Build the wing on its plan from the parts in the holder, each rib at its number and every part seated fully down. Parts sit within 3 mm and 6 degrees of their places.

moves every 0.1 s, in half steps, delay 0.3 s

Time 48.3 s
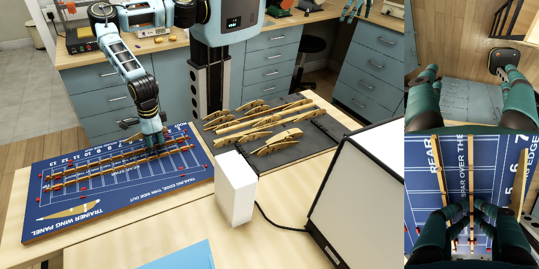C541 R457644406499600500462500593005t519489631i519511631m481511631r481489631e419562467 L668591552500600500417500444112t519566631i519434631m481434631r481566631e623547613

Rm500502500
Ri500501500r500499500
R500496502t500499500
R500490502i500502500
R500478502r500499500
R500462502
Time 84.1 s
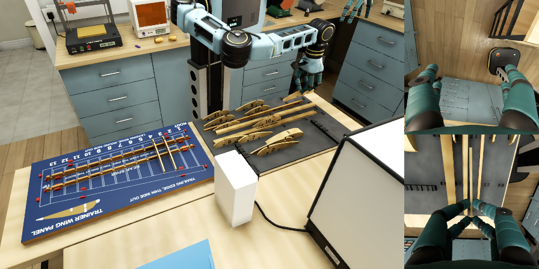C541 R596630468500600499456501590000t519492630i519507630m481507631r481492630e523579444 L668591552499600500417500444112t519566631i519434631m481434631r481566631e623546613

R372500444502462502500
R372500444502462502500
R372500444502462502500
R372500444500462502500
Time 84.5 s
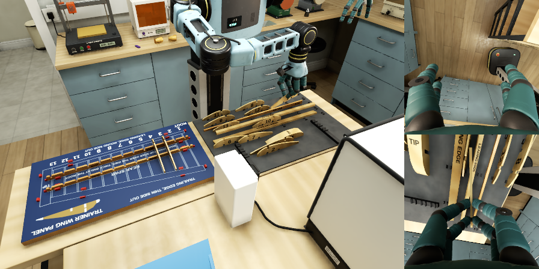C541 R578630459501600499439501579000t519492630i519507630m481507631r481492630e505579434 L668591552499600500417500444112t519566631i519434631m481434631r481566631e623546613

R372500444500462502500
R372500442500462502500
R372500442500462502500
R370500441500462502500
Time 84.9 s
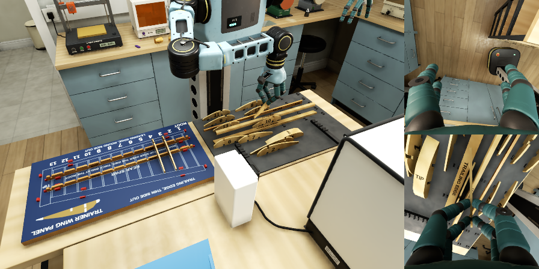C541 R556630450501600500422501563000t519492630i519507630m481507631r481492630e482578430 L668591552499600500417500444112t519566631i519434631m481434631r481566631e623546613

R370500443500462502500
R372500444500464502500
R372500444500464502500
R374500444500464502500
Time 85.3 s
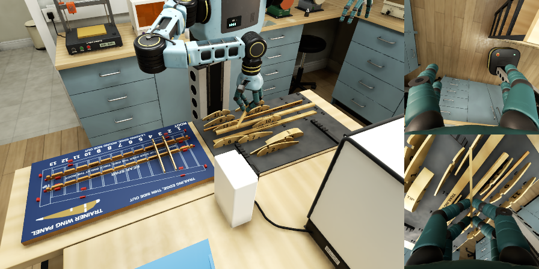C541 R532630438501600500409501542000t519492630i519507630m481507631r481492630e452573435 L668591552499600500417500444112t519566631i519434631m481434631r481566631e623546613

R374500444500462502500
R374500442500462502500
R374500444500462502500
R374498442500462500500
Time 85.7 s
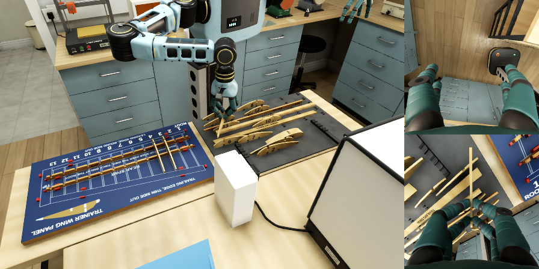C541 R511630428501600500402501521000t519492630i519507630m481507631r481492630e434567447 L668591552500600500417500444112t519566631i519434631m481434631r481566631e623546613

R374498444500462500500
R374500444500462502500e462482556
R374500444500462502500
R379500447500462502500
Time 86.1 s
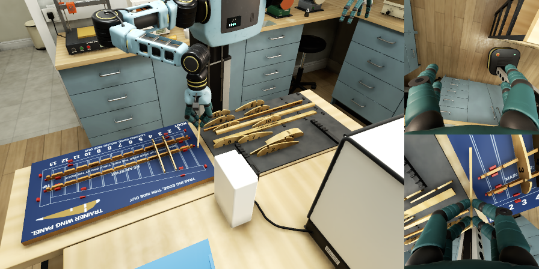C541 R492630420501600500400501502000t519492630i519507630m481507631r481492630e426563457 L668591552500600500417500444112t519566631i519434631m481434631r481566631e623546613

R387500450500462502500
R400498457498466502500
R413498461498472500500
R428504469498480500500
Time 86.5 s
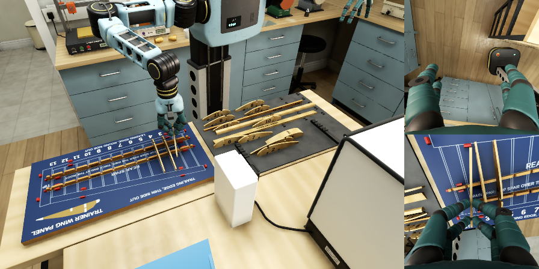C541 R471630410501600501402501480000t519492630i519507630m481507631r481492630e420560465 L668591552500600500417500444112t519566631i519434631m481434631r481566631e623546613

R445512476
R460520483
R473524489
R485522493
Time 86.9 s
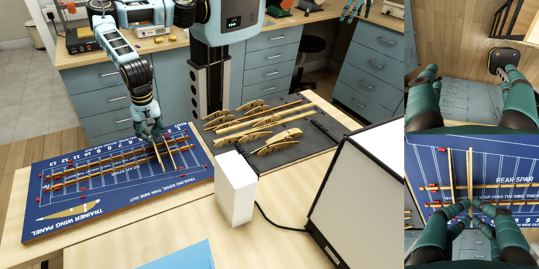C541 R455630403501600501407501463000t519492630i519507630m481507631r481492630e419559468 L668591552500600500417500444112t519566631i519434631m481434631r481566631e623546613

R492516499
R496510499
hold
R500502502
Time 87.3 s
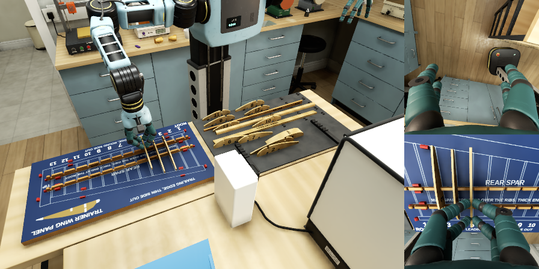C541 R449634400501600501408501461000t519492630i519507630m481507631r481492630e419559467 L668591552500600500417500444112t519566631i519434631m481434631r481566631e623546613

hold
hold
hold
hold
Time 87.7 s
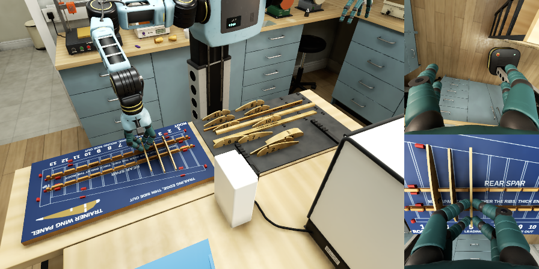C541 R449636400500600500408501461000t519492630i519507630m481507631r481492630e420559467 L668591552500600500417500444112t519566631i519434631m481434631r481566631e623546613

R500498502
R501498504
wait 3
R500500502
R500504500
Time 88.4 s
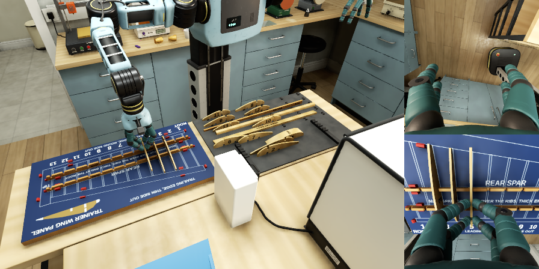C541 R449635400500600500408501461000t519492630i519507630m481507631r481492630e420559467 L668591552500600500417500444112t519566631i519434631m481434631r481566631e623546613

R500508500500502500500
R500512500
R500512502
R500512502
R500512502
R498512502
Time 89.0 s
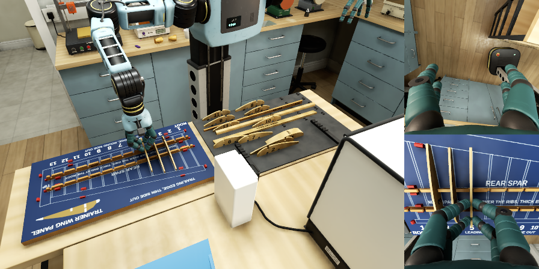C541 R449637400500600501408501462000t519492630i519507630m481507631r481492630e420559466 L668591552500600500417500444112t519566631i519434631m481434631r481566631e623546613

R498512502
R500512502
R500510502
R500508502
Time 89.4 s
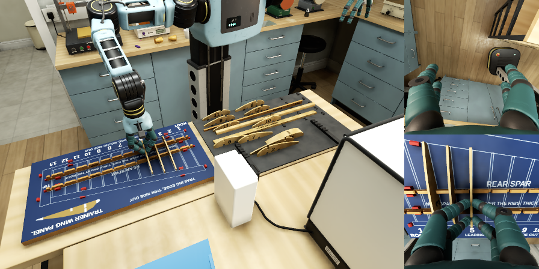C541 R449639400500600501408501462000t519492630i519507630m481507631r481492630e420559466 L668591552500600500417500444112t519566631i519434631m481434631r481566631e623546613

hold
hold
hold
R498500500
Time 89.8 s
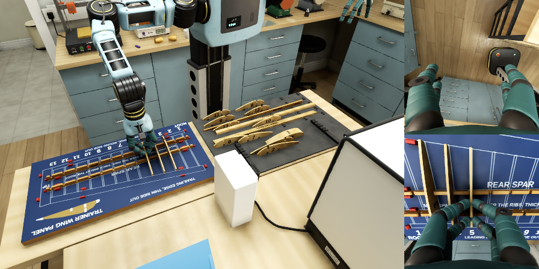C541 R449641400500600500408501462000t519492630i519507630m481507631r481492630e420559466 L668591552500600500417500444112t519566631i519434631m481434631r481566631e623546613

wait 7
Rt500507497i500488494m500488494r500513494
Rt500502499i500496498m500496498r500504498
Rt500499500i500501500m500501500r500499500
Rt500497500i500503500m500503500r500497500
Rt500497500i500504500m500504500r500497500
Ri500503500m500503500
Rr500498500
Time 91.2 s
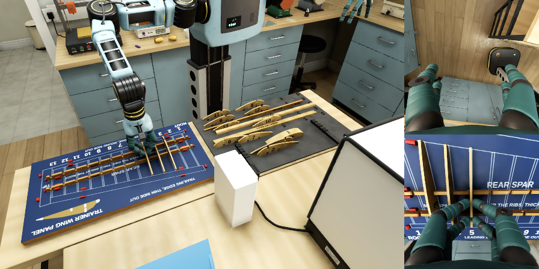C541 R449640400500600500408501462001t519491630i519508631m481508631r481491631e420560466 L668591552500600500417500444112t519566631i519434631m481434631r481566631e623546613

Rm500502500r500498500
Rm500502500r500498500
Rr500498500
R500498502
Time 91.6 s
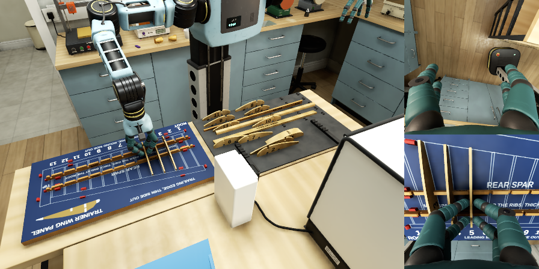C541 R449641400500600500408501462007t519488630i519512631m481511630r481488630e420560466 L668591552500600500417500444112t519566631i519434631m481434631r481566631e623546613

R500490502
R500482502i500501500m500502501
R500468502t500499500
R504462503500502500500i500502500
R513470506500512500500t500498500
R525484506500522500500
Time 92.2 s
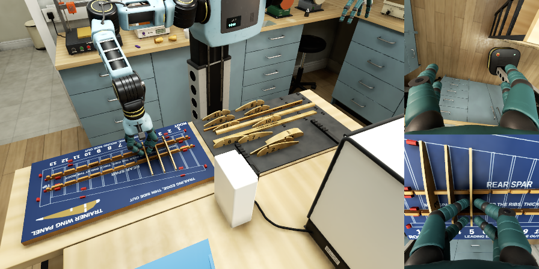C541 R449639400500600500408501462007t519488630i519512631m481512630r481487630e420559466 L668591552500600500417500444112t519566631i519434631m481434631r481566631e623546613

R541494509500534500500
R557498512500542500500t500500501
R568500516500546500500r500499501
R574500517500546500500
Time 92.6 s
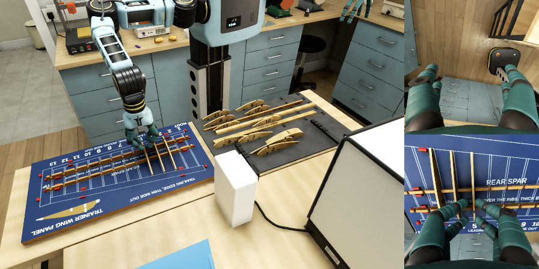C541 R451634400500600500405500467011t519487630i519513631m481513631r481487630e420559467 L668591552500600500417500444112t519566631i519434631m481434631r481566631e623546613

R576500517500546500500
R576500517500546500500
R578498517500546500500
R576498517500548498500
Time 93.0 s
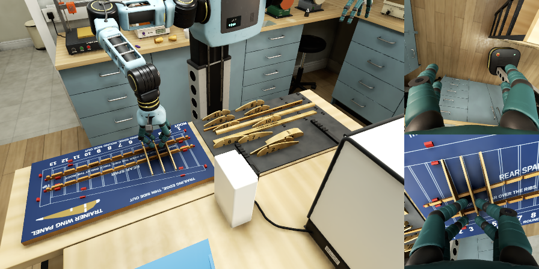C541 R462634402500600500400500492011t519486631i519514631m481513631r481486631e421560464 L668591552500600500417500444112t519566631i519434631m481434631r481566631e623546613

R578498517500548498500
R576500517500548498500
R578500517500546500500
R576500517500546500500
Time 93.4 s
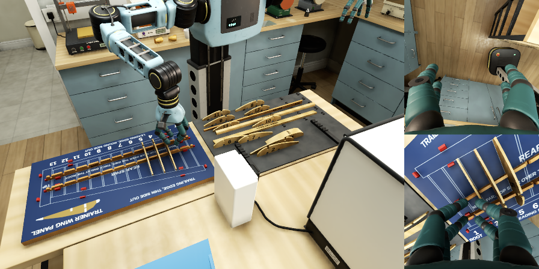C541 R475634405500600500402500520011t519486631i519514631m481513631r481486631e424562459 L668591552500600500417500444112t519566631i519434631m481434631r481566631e623546613

R576498517500546500500
R576498517500546498500
R578498517500548498500
R576500517500548500500
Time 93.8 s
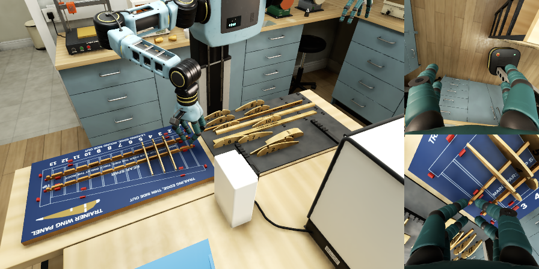C541 R489634408500600500411500546011t519487631i519514631m481513631r481486631e429565453 L668591552500600500417500444112t519566631i519434631m481434631r481566631e623546613

R570500516500548500500
R564500515500546500500e542512467
R557498514500546498500
R547502512500544500500
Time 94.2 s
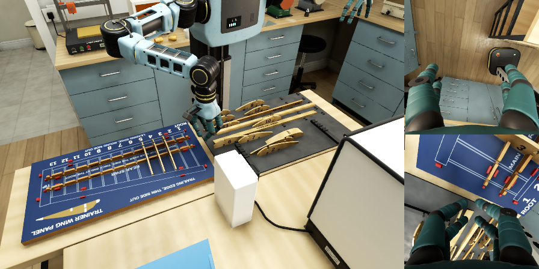C541 R502634410500600500428500569011t519487631i519514631m481513631r481486631e435569446 L668591552500600500417500444112t519566631i519434631m481434631r481566631e623546613

R535510508500538500500
R525520506500530500500
R517520505
R511516504
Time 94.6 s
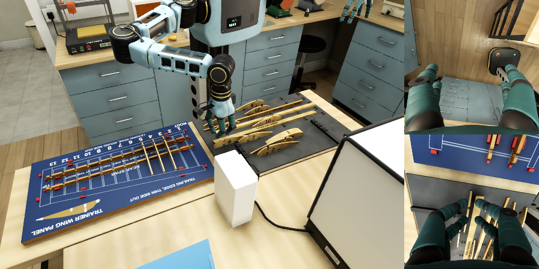C541 R514635413500600500452500588011t519487631i519514631m481513631r481486631e443572440 L668591552500600500417500444112t519566631i519434631m481434631r481566631e623546613

hold
hold
hold
hold
